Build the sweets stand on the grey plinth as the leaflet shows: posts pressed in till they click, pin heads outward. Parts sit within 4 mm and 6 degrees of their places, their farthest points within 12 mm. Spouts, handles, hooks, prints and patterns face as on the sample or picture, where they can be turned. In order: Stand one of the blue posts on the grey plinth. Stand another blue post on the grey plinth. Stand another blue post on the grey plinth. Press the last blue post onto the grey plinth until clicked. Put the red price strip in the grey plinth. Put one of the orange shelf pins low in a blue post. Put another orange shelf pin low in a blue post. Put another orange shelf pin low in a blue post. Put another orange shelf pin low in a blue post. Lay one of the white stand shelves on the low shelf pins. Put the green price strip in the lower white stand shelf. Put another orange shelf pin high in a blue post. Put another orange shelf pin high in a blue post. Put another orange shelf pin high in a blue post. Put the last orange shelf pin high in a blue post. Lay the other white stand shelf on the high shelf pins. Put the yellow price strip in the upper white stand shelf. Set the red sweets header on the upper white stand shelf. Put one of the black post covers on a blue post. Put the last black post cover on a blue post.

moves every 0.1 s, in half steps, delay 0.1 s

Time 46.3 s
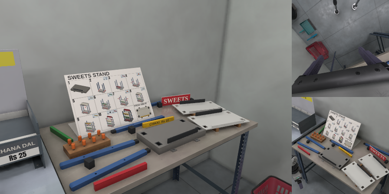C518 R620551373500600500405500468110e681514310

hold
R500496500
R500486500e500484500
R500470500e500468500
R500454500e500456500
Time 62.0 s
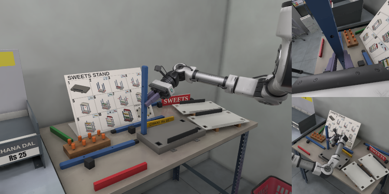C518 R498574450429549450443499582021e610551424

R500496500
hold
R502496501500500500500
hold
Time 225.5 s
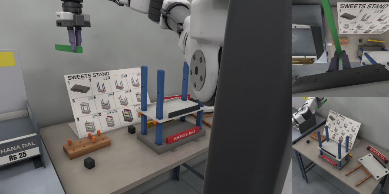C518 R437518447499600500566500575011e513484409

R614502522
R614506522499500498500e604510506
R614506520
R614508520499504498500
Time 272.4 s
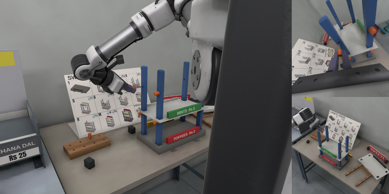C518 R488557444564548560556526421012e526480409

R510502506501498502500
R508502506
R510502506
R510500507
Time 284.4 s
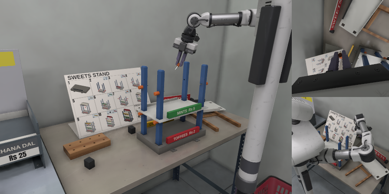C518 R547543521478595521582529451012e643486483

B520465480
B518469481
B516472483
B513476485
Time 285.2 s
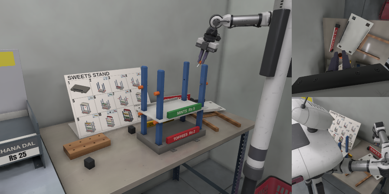C518 R580543544480595523577529443012e675486499

hold
hold
hold
hold
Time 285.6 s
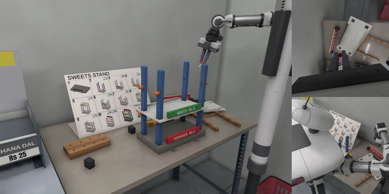C518 R582543545481595523577529443012e678486500

hold
R495488491495502504500
R488476480490504507500
R481464468482504511500
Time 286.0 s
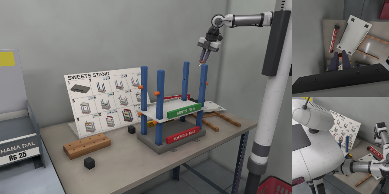C518 R582541544479596521576529442012e678486500

R471460456477506515500
R460470445474508518500
R451486437469508517500
R450508433469506517500
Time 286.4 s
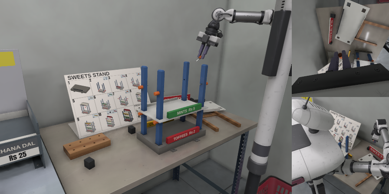C518 R575535535470595508570527434012e677487500

R455528434467506517500
R463542434467508515500
R469546432467508515500
R476546430468508513500
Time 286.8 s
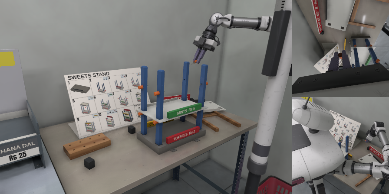C518 R566541521459591488563519425012e676494504

R482546428468506513500e515564502
R485544425468506511500e516566500
R487544423468506511500
R488538428475504507500
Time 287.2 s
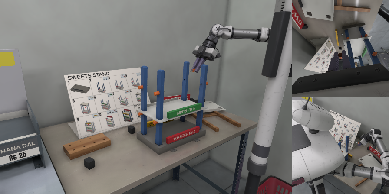C518 R562550506450582471558507419012e678506504

R487532439483502505500
R488522456
R488514472
R494506485500500500500
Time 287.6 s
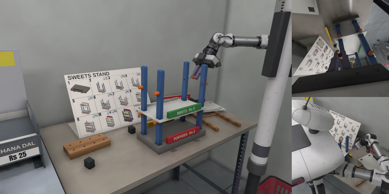C518 R559556495447577464557501418012e679513504

R496502493
hold
hold
hold
hold
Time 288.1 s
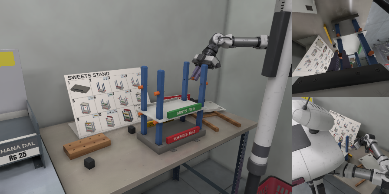C518 R558557494447577464557500418012e679513505

hold
R498500501
R495500497
R490500494
R490500493
R490500493
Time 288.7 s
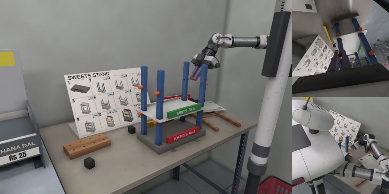C518 R557557493447577464557500418012e678513505

R490500493
R490500493
R490500494501500502500
R490500494
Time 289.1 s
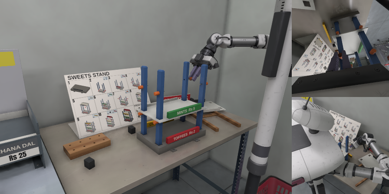C518 R555557492447577464557500418012e676512507

R490498494
R490500493
R490500493
R490500493
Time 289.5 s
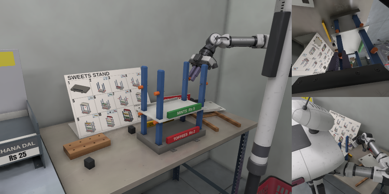C518 R553556491447576464557501418012e674512507

R490500493e493504506
R490500494
R492500494
R492500494
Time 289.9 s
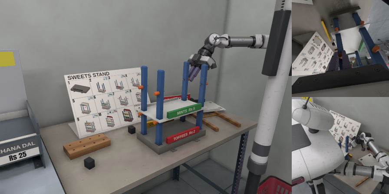C518 R551556489447576464557501418012e673512509

hold
hold
R498500499498500501518
hold
hold
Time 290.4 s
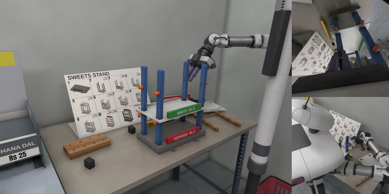C518 R551556489447577464557501418012e672511509

hold
hold
hold
R502498501
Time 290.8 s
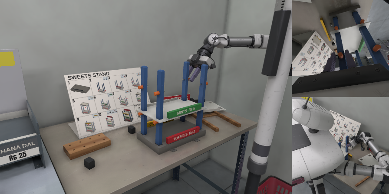C518 R550556488447576463557501418030e671512509

R512486507
R523470516
R536454533503502495500
R543448550504504491500
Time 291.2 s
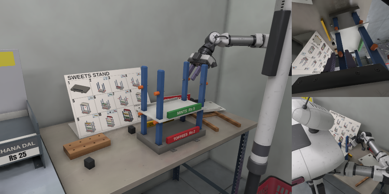C518 R552554490447576463557501418030e674511508

R547460572506506484500
R546480591507508479500e504460491
R537506602510510475500e487468504
R527528605511510474500e474472511
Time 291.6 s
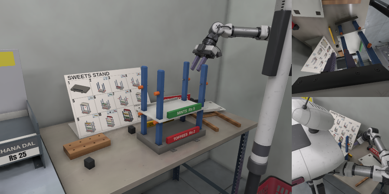C518 R562546503453582468554498416030e677503505

R518548601511510474500e464476518
R510564597511512474500
R504574590512512476500
R503580584512512476500
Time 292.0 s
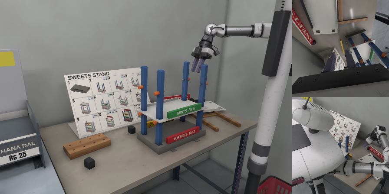C518 R567554524467591477547495412030e671499508

R506582581512512476500
R510582580514512477500
R518580580514512477500
R526580580515512479500
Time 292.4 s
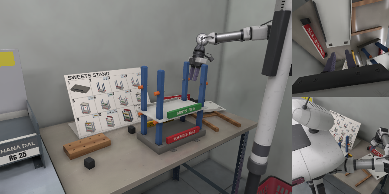C518 R568570541481597486538494408030e661499513

R531584572513514480500
R530588564514512482500
R523582544510510485500
R514570527507506490500
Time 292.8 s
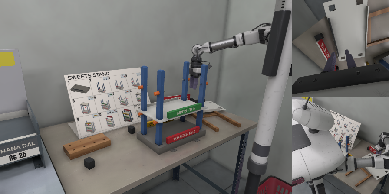C518 R574587555495600496529497404030e653503516

R505552511
R504536505
R500520500502500499500
R500508500
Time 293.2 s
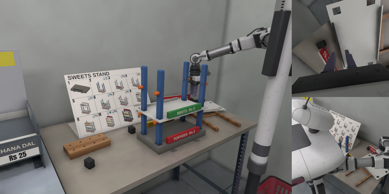C518 R576598559499600499527499404030e650508518

hold
R500500500
hold
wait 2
R501512502
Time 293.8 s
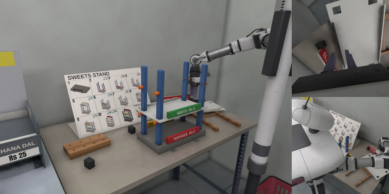C518 R576599559500600500527500404030e650508518

R503526503502500499500e499522502
R502536501
R501536502
R501532502
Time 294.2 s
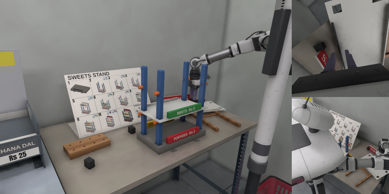C518 R577604559500600500527500404030e650511518

R500526500
R500518500
R500512500
R500506500
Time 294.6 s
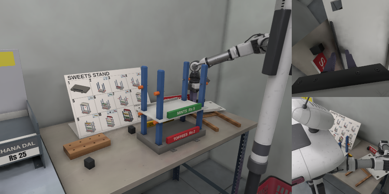C518 R577609560500600500527500404030e649514519

hold
hold
R500500500500500500470
hold
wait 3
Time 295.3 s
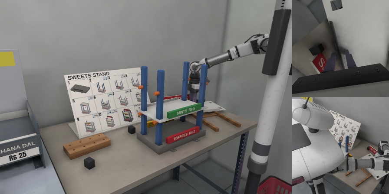C518 R577610559500600500527500404026e648515519

hold
hold
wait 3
R500480500
R501456498
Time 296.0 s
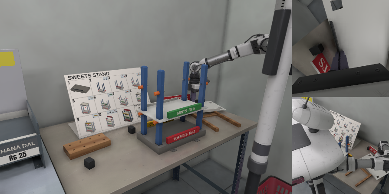C518 R577610559500600500527500404003e648515519

R499430482500494500500
R497420461500484500500
R497420451500472500500
R497428453498464499500
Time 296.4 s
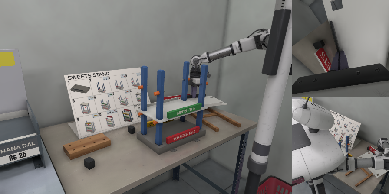C518 R576598556500600501531501405003e652507518

R497440459498460499500
R496448464498460501500
R497452466498460501500
R497450466500458500500
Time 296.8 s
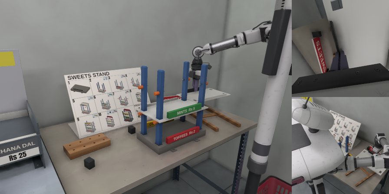C518 R576585547500600501555501417003e655499515

R497452466499458498500
R497452466498460499500
R497452466498460501500
R497454466500460500500
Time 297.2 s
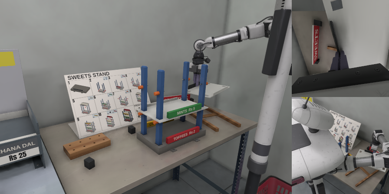C518 R575576540500600501577501436003e658494513

R497454466500460500500
R495452466499460498500
R497454466499458498500
R494454464499458498500
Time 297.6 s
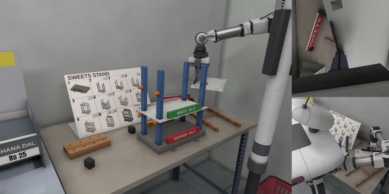C518 R574566534499600501592501461003e660489511

R496454464500460500500
R494454464498460501500
R494454464499460498500
R492454465499460498500
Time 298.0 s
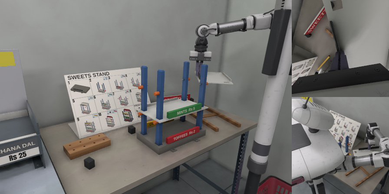C518 R573558527499600501599501485003e661486509

R494454462500460500500e499502498
R494456462498458501500e502528508
R492456463500458500500e496526509
R489456461499460498500e490506507
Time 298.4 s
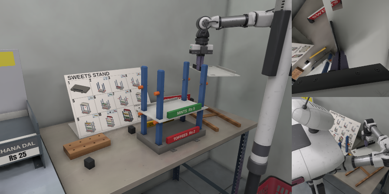C518 R571548519499600500598501518003e661486509

R489458460499460498500
R489458460500460500500
R487460460500460500500
R487462460500460500500
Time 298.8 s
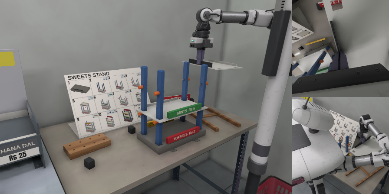C518 R569539511499600500589501545003e659486510

R484464459499458498500
R484464457499458498500
R481466455502460499500
R479470454500460500500
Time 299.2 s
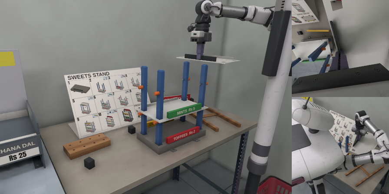C518 R566532502499600500572501569003e655484511

R476474453500460500500
R474478453500460500500
R474482451502460499500
R472486452502458499500
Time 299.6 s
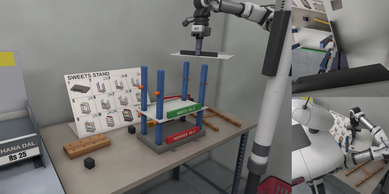C518 R561526493499600500550501587003e648483513

R471490450500458500500
R471494450500460500500
R473496449500460500500
R473498449502460499500
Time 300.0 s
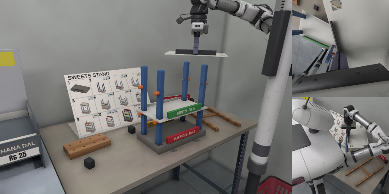C518 R555524483499600500523500597003e638483515

R473498449500460500500
R475500449500460500500e443508503
R477500446500460500500
R479502446502460499500
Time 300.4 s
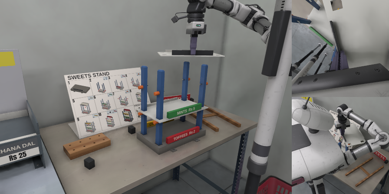C518 R550524474499600500498500600003e627483516

R481502445502460499500
R482502445500458500500
R481504439500458500500
R479506431500460500500
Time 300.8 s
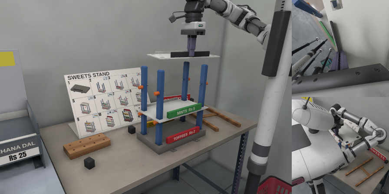C518 R545525461500600500466500594003e615484515

R480508429501468502500
R481510433501478502500
R486514450501488502500
R491514469
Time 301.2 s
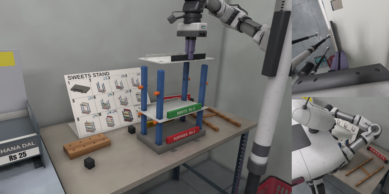C518 R541527447499600500445500583003e602483512

R496510487
R498504494500500500500
hold
hold
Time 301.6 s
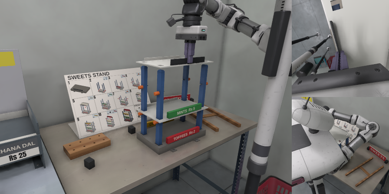C518 R540529443499600500443500582003e598483511

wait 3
R500502500
R502506499502498501500
R504508501
R504508501
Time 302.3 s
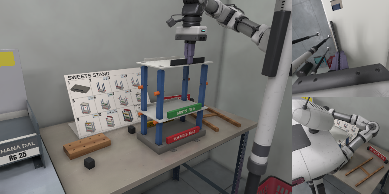C518 R539529443500600500443500582003e598483511

R502510499
R500510500
R500510500
R500510500
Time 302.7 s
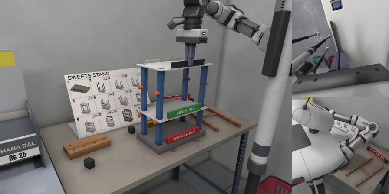C518 R540532443499600500442499582003e598484511

R500510500
R500510500
R500506500
hold
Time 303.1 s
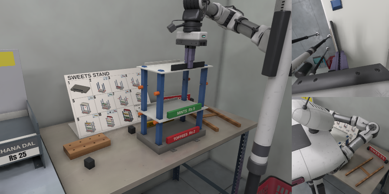C518 R540534443499600500442499582003e598485511

R500500500
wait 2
R500518500e495516505
R499538498e494524508
R499556498e494526508
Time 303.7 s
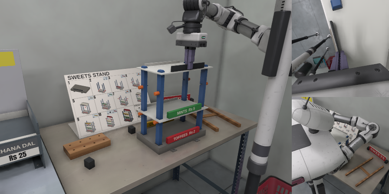C518 R540536443499600500442499582003e598486512

R498562499
R499554498
R500542500501500502500
R501526502
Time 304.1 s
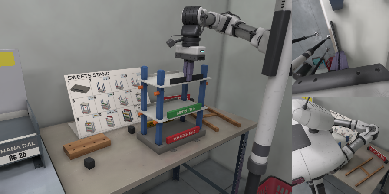C518 R540547443500600500442499582003e596491513

R501516502
R500506500
hold
hold
